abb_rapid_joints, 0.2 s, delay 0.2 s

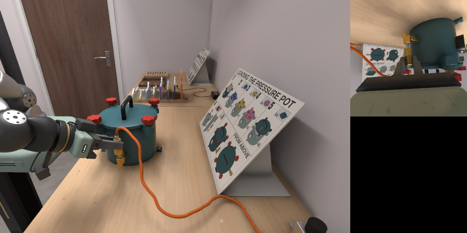R joints 98 40 60 119 38 45 -119, 453 -203 120, 61 61 -51, -71 70 -1, 21. Torso joints 480. Base. Camera 616 -623 396, 0 91 -42, 100 1 1
MoveAbsJ [97.8,39.9,59.8,118.7,37.7,45.2,-119.1], vmax, fine, tool0;
g_MoveTo 21.2;
Set_torso [479.9];
Set_base [0.0,0.0,0.0];

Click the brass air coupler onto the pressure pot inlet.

MoveAbsJ [97.4,41.3,59.1,119.1,37.4,44.0,-120.0], vmax, fine, tool0;
g_MoveTo 0.0;
Set_base [0.0,0.2,0.0];
